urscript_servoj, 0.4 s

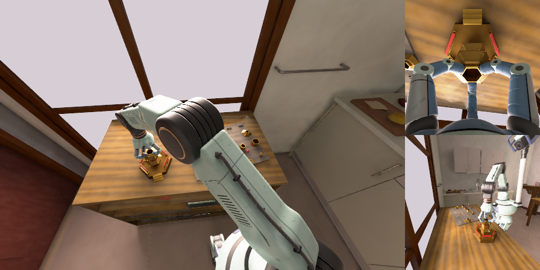R joints -43 47 70 -4 59 -28, 450 430 123, 0 0 -100, 28 96 0, 30, tips 0 -24 131, 20 11 131, -20 11 131. Torso joints 307. Base. Head -6 50. Camera 47 202 715, 64 -7 -77, -11 -99 0
servoj([-0.7551, 0.8268, 1.2145, -0.0730, 1.0326, -0.4939])
rq_move(201)
set_thumb([0.000, -0.024, 0.131])
set_index([0.020, 0.011, 0.131])
set_middle([-0.020, 0.011, 0.131])
set_torso([0.307])
set_base([0.000, 0.000, 0.0000])
set_head([-0.1064, 0.8720])

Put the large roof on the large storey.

servoj([-0.7526, 0.8423, 1.1935, -0.0723, 1.0380, -0.4973])
rq_move(227)
set_thumb([0.000, -0.015, 0.126])
set_index([0.005, 0.004, 0.121])
set_middle([-0.004, 0.004, 0.121])
